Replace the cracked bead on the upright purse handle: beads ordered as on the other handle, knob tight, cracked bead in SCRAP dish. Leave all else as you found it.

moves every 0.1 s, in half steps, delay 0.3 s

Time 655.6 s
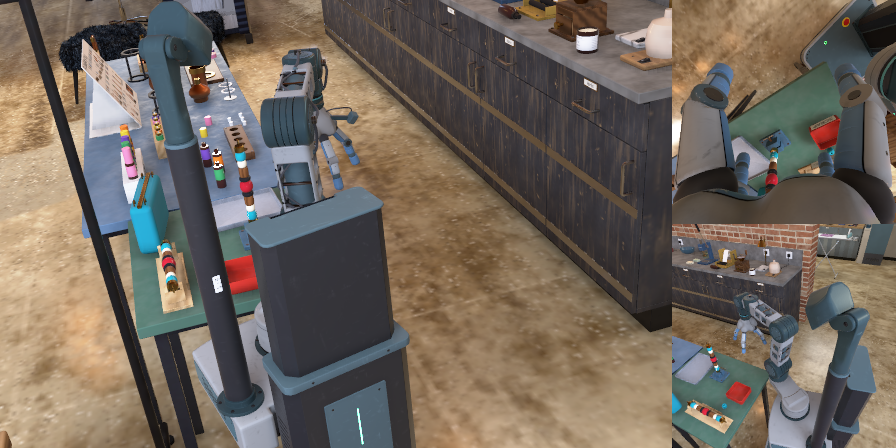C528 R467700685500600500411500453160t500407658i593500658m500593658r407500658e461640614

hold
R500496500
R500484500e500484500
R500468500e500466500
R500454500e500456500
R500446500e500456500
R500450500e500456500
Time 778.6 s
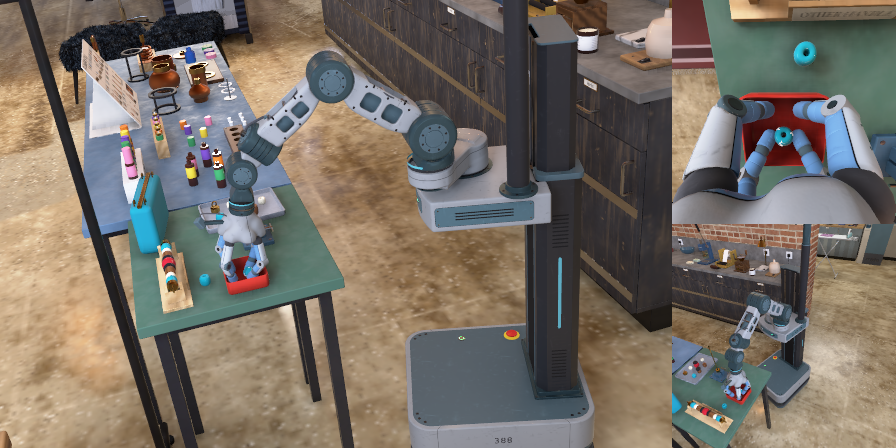C528 R414748659483598496550512586041t500468658i532500658m500528657r472500656e481639671

Rm500493497r506500497
Rm500494498r505500498
Rm500496499r504500499
Rm500497500r503500500
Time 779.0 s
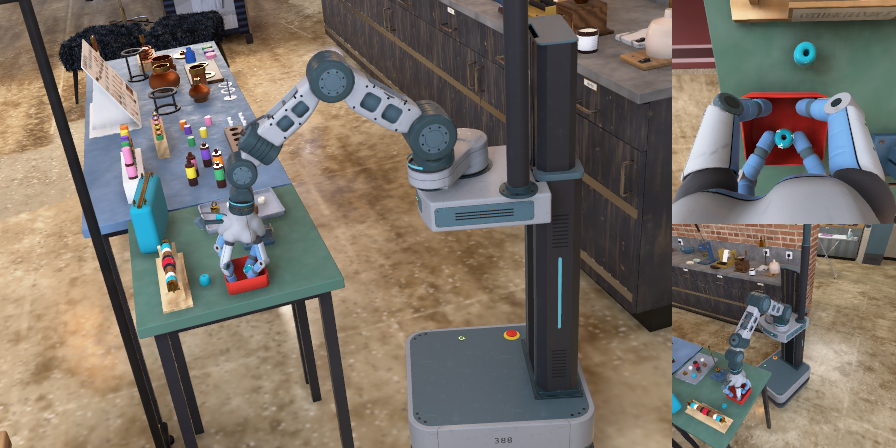C528 R414747659483598496550512586044t500465658i535500658m500529654r472500654e481638671

R500498500m500498501r502500501
R500488500m500498501r501500501
R499472502m500499501r500500501
R496446502m500500501r499500501
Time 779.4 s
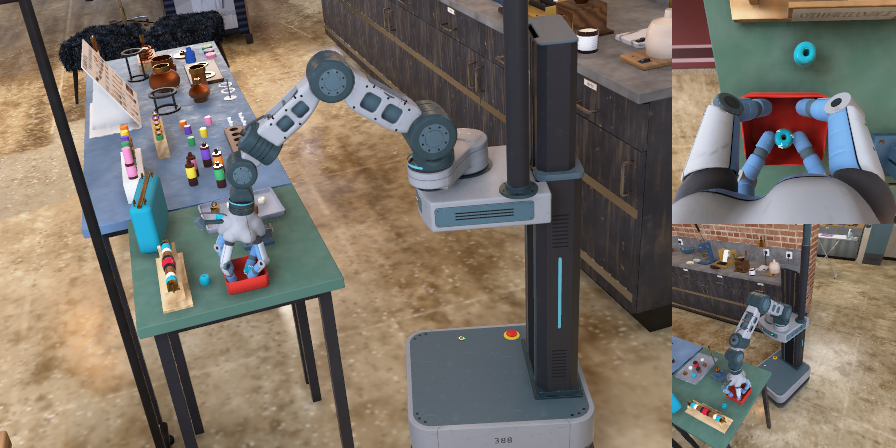C528 R414748659483598496550512586045t500465658i535500658m500530655r471500655e481638671

R486428502500500497500m500501501
R452442500502500488500m500501500r499500501
R418470501505500481500m500502500r498500501
R403500502506500479500m500502500
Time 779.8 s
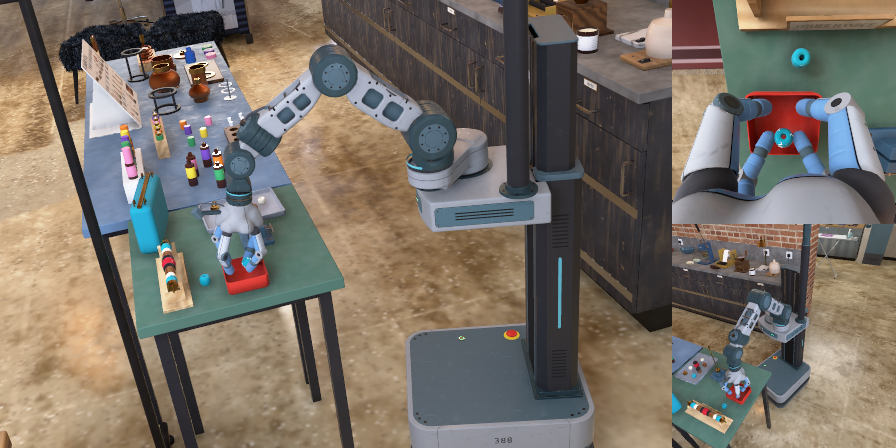C528 R413739659483598496550512586046t500465658i535500658m500531657r469500657e483636672

R413518503504500482500m500503500r497500500
R441528504503500487500
R462530503501500493500
R482520501
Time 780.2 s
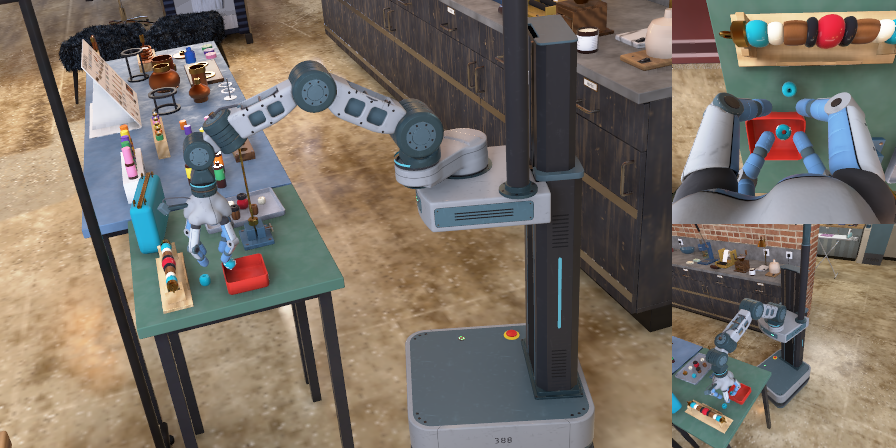C528 R396735660497600499551502586048t500465658i535500658m500533657r467500658e465649675

hold
R500500500500500500500
R500500500
hold
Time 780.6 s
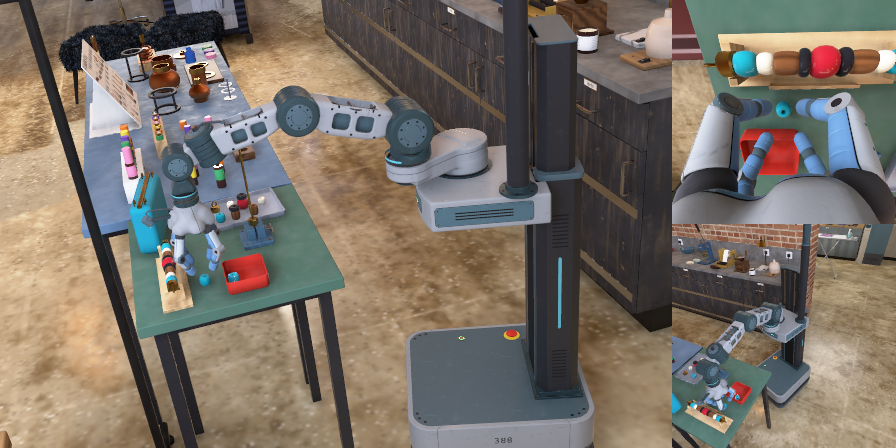C528 R391739660500600500551500586050t500465658i535500658m500534657r465500657e459658676

hold
R500518500t500505500i495500500m500496501r505500500
R500538500
R500544500t500505500i495500500
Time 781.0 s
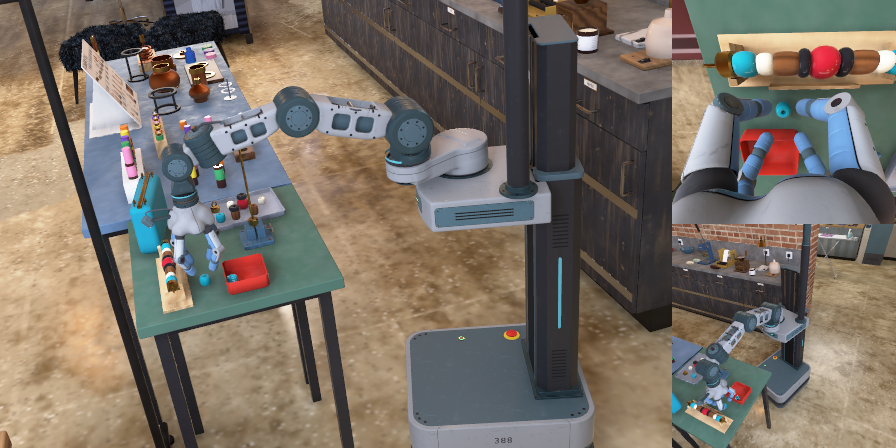C528 R391739660500600500551500586050t500465658i535500658m500535657r465500657e459658676

R500534500t500504500i495500500m500495500r505500500
R500528500t500503499i496500499m500496499r503500499e502516497
R500522500t500506498i492500497m500491497r508500498e501516496
R500514500t500502499i498500499m500497499r502500499
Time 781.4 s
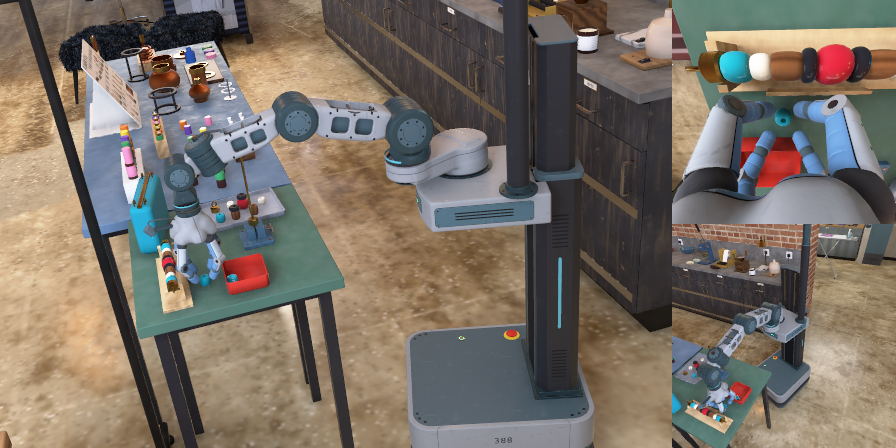C528 R391747660501600500551500586040t500471658i530500658m500530658r470500657e458662676

Rt500504499i494500498m500494498r505500498
Rt500499501i501500501m500500501r499500501
Rt500498501i503500501m500503501r498500501
Ri504500502r497500502
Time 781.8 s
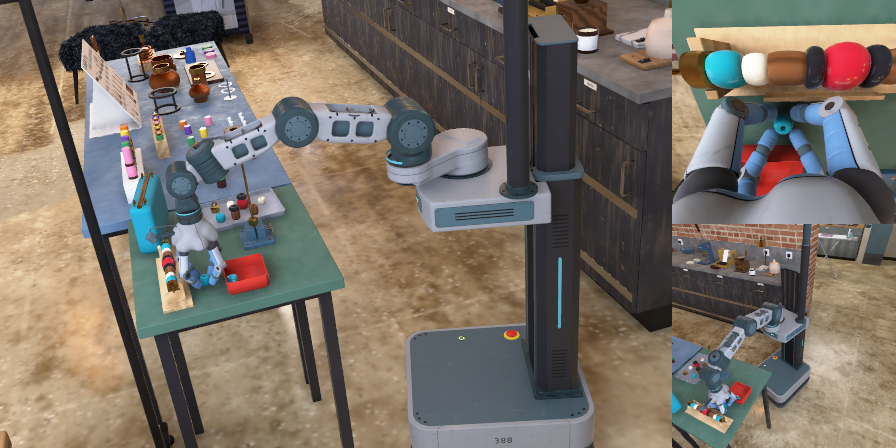C528 R391750660500600500551500586030t500475656i525500656m500525656r475500656e458664676

Rt500503501i498500501m500497501r502500501
R500502500m500496501
Rt500505500i496500500r504500500
Rt500506500i495500500m500495500r505500500
Ri495500500m500495500r505500500
Rt500500499m500499499r505500500
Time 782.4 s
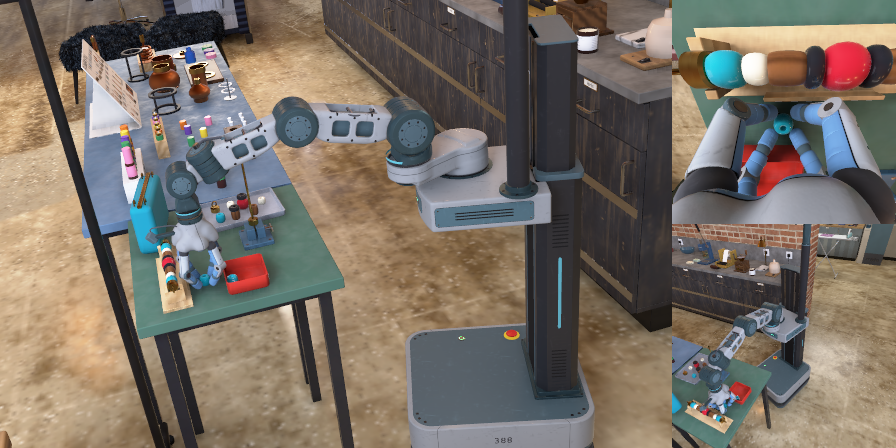C528 R391750660500600500551500586027t500477658i524500657m500523658r476500657e458664676

Rt500503498i497500498m500494497r504500498
Rt500507497i492500496m500490495r508500496
R500490500t500509496i488500494m500486494r512500494
R500472500
R502454501r511500494
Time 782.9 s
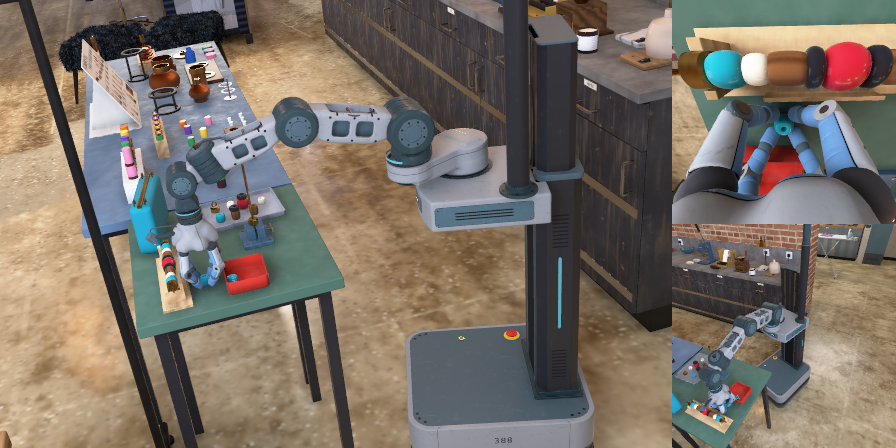C528 R391750660500600500551500586024t500479657i521500658m500522658r478500658e458664676

R503438502m500487494
R520440511
R550454524
R577472538500500500500
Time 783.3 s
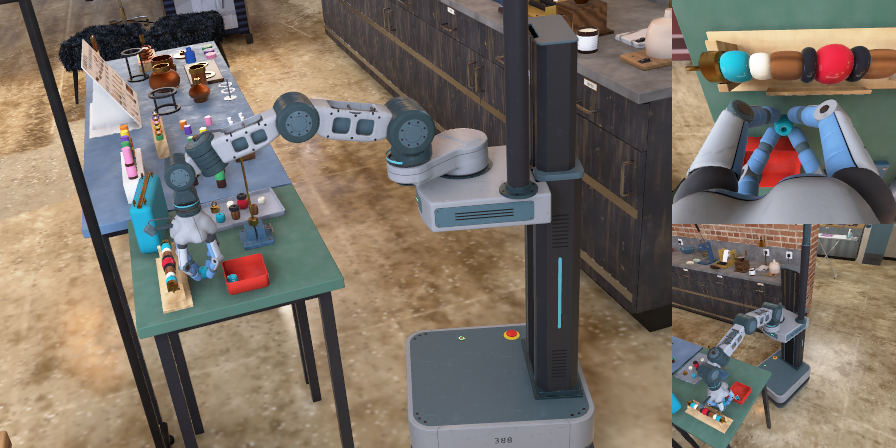C528 R391743660500600500551500586022t500480657i520500657m500521658r479500657e458661676

R592486545
R597496549
R598500550
R598500550
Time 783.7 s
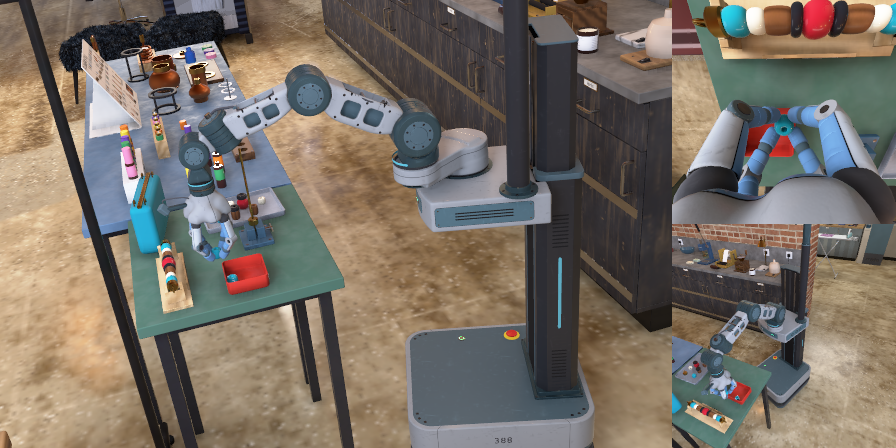C528 R402735666499600500551501586022t500480657i520500657m500521658r479500657e467646676

R597500549e569456509
R588516544e555472508
R569542535
R543558524
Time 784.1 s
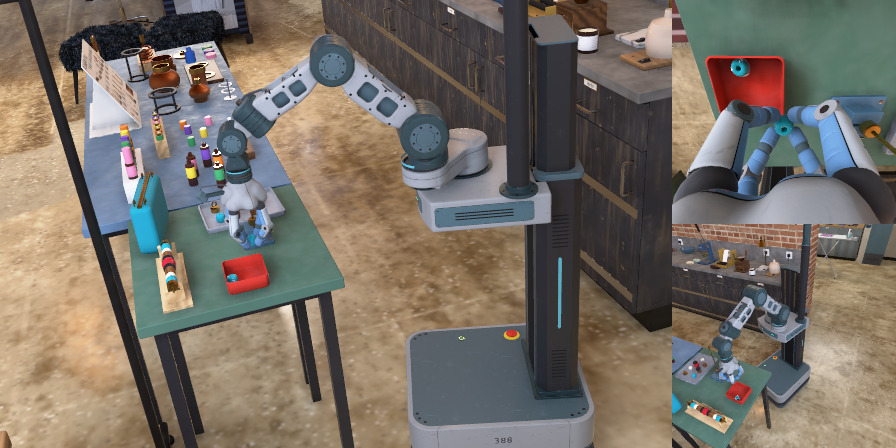C528 R423735676499600499551501586022t500480657i520500657m500521658r479500657e483632679

R518558512
R505548504
R500536500
R500520500
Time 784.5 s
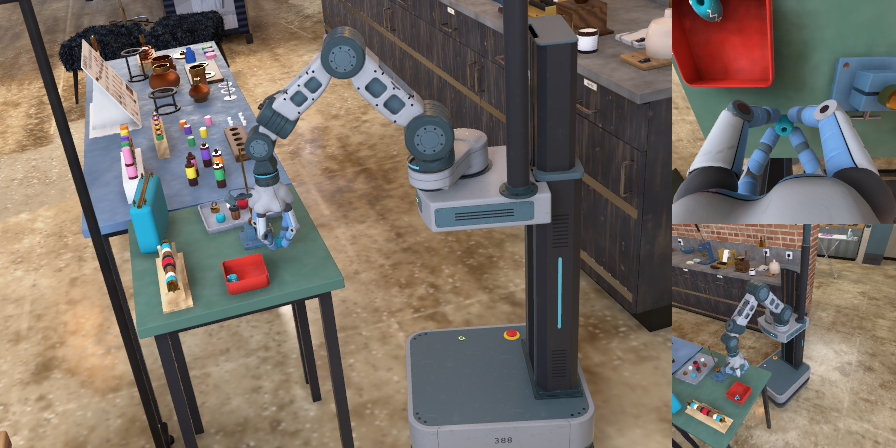C528 R436745683500600500551500586022t500480657i520500657m500521658r479500657e488630681

R500508500
hold
hold
R500498500t500505498i491500496m500490496r508500497
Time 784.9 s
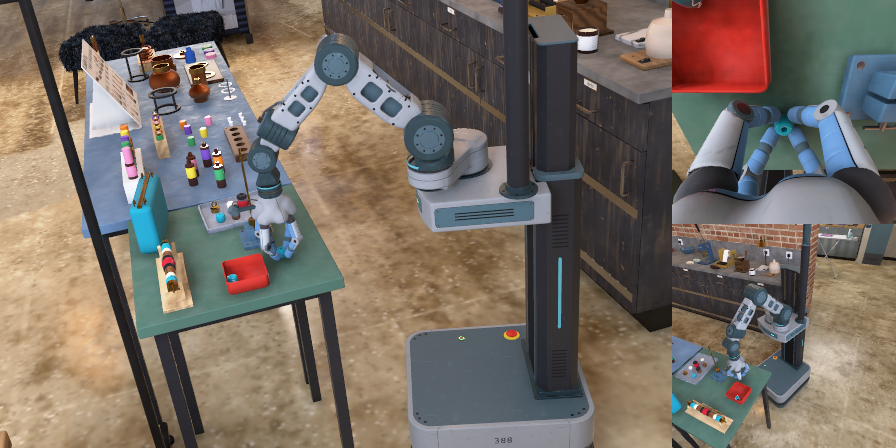C528 R436750683500600500551500586022t500480657i520500657m500521658r479500657e486633681

Rt500502500i497500499m500497499r503500499
R500496500t500499500i501500500m500501500r499500500
R500494500t500497500i503500500m500503500r497500500
R500484500t500495500i505500500m500505500r495500500
R500476500499500504500t500482499i518500499m500517499r482500499
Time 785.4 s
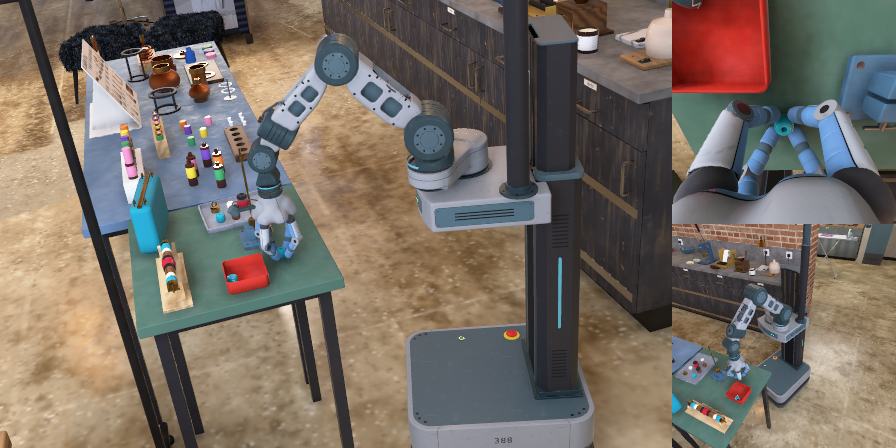C528 R436750683500600500551500586022t500480657i520500657m500521658r479500657e486633681

R500478500497500513500t500478500i522500500m500521499r480500500
R503486500494500523500t500483500i518500500
R503488500491500531500m500509500
R502488501490500535500
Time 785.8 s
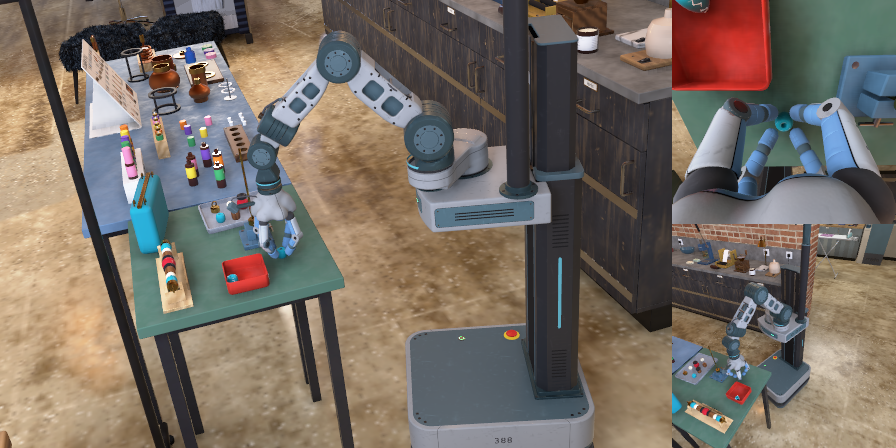C528 R436747683499600500551501586035t500473658i526500657m500527658r473500657e488631681

R502488501490500538500
R502488501490502538500r499500500
R503488500491502537500
R502490501491500537500
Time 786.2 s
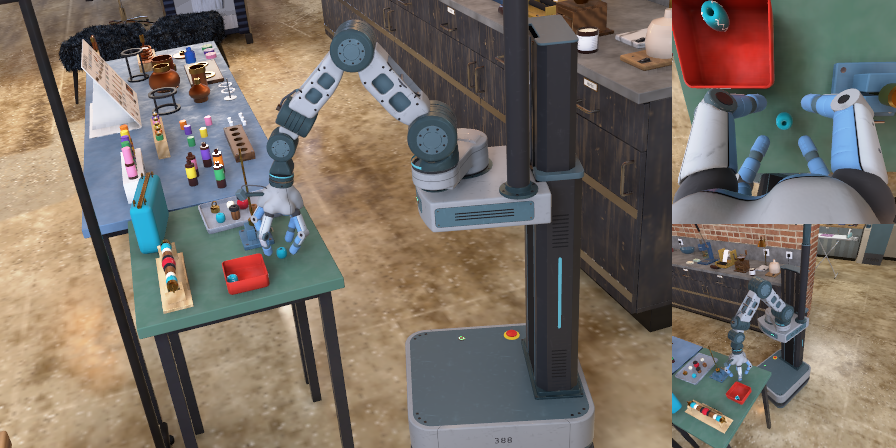C528 R435744683478597494549516586068t500456657i544500657m500544657r457500657e496626682

R500492500490500538500e517506521
R500492500490500538500e506514528
R500490500490500538500
R497490500491500537500e504532539
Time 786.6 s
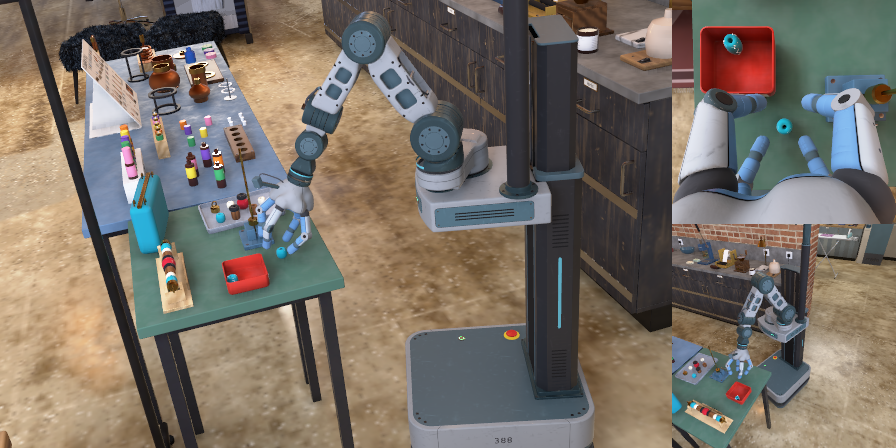C528 R435741683452587488543535584069t500456657i544500657m500544658r456500657e503623685

R499494502492500529500e509534533
R502494501494500521500
R499498502497500510500
hold
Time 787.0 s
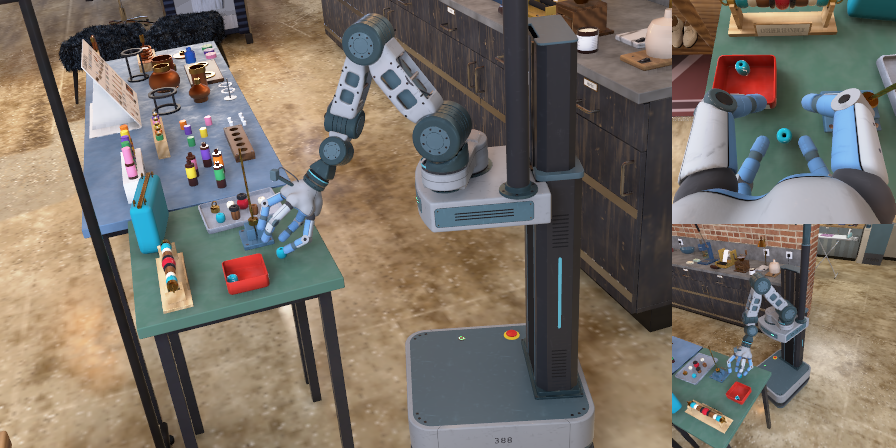C528 R434739682431570483531550581069t500456657i544500657m500544658r456500657e505627692

hold
hold
hold
R497520500t500512500i488500500m500488500r511500500
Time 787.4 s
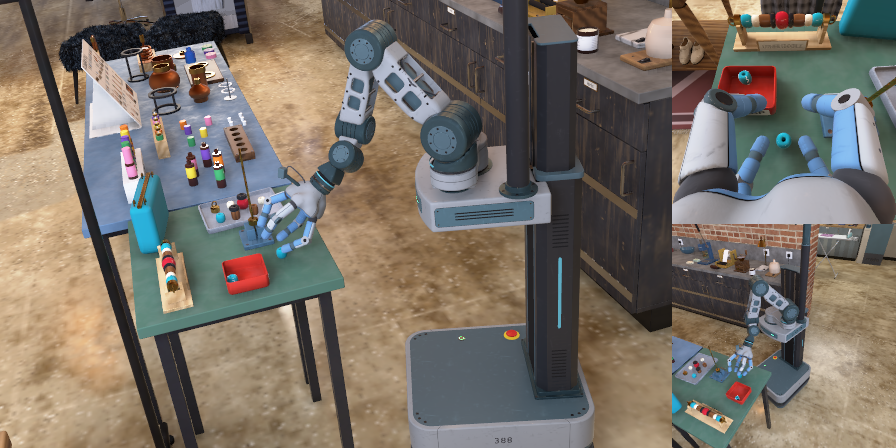C528 R434738682424563481526555579069t500456657i544500657m500544658r456500657e505631696

R497540500
R497544500t500512500i488500500m500488500r512500500
R500534500i489500500m500489500r512500500
R502518501t500505500i495500500m500494500r505500500
